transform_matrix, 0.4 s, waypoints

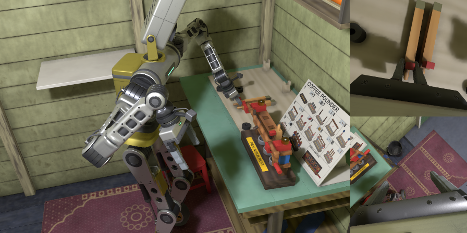R 335 -471 422, 42 0 -91, 0 -100 0, 110. L 327 450 29, 43 25 -87, 50 -87 0, 23. Base. Camera 623 -1301 1162, -30 77 -57, 95 32 -7
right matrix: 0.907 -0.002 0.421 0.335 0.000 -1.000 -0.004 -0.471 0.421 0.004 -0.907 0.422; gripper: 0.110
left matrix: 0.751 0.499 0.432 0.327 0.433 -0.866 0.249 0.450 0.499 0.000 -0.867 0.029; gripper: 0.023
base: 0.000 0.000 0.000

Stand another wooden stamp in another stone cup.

right matrix: 0.908 -0.003 0.419 0.335 -0.001 -1.000 -0.006 -0.471 0.419 0.005 -0.908 0.422
left matrix: 0.844 0.275 0.461 0.353 0.167 -0.951 0.261 0.426 0.510 -0.143 -0.848 0.174; gripper: 0.000
